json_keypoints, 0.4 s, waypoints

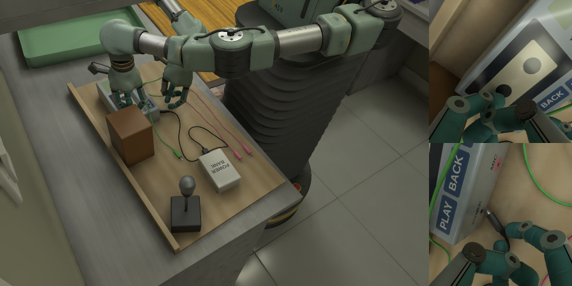R 456 -81 827, 36 -3 -93, -93 10 -36, 23, tips 0 29 103, 13 8 147, -13 8 147. L 577 -89 859, 0 0 -100, -24 -97 0, 23, tips 0 -28 102, -5 -6 140, -7 -22 140. Base. Camera 786 586 1578, -39 -48 -79, -84 53 10
{"right": {"points": [413.6, -76.6, 938.7, 476.5, -82.7, 834.5, 436.3, -78.5, 818.9], "thumb": [0.0, 28.7, 102.6], "index": [13.2, 7.7, 146.6], "middle": [-13.1, 7.6, 146.6]}, "left": {"points": [577.3, -89.2, 979.2, 572.1, -110.1, 859.2, 582.4, -68.3, 859.2], "thumb": [0.0, -27.8, 102.1], "index": [-5.5, -5.7, 140.0], "middle": [-6.9, -21.9, 140.1]}, "base": [0.0, 0.0, 0.000]}

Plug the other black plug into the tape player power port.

{"right": {"points": [410.9, -48.2, 946.8, 471.0, -75.9, 844.3, 434.5, -59.4, 827.6], "index": [13.3, 7.7, 146.6], "middle": [-12.4, 7.8, 146.4]}, "left": {"points": [577.3, -89.1, 978.9, 572.0, -110.0, 858.9, 582.2, -68.3, 858.9], "thumb": [0.0, -27.8, 101.1], "index": [-5.8, -5.9, 140.0], "middle": [-7.2, -21.6, 140.3]}, "base": [0.1, 0.2, 0.000]}
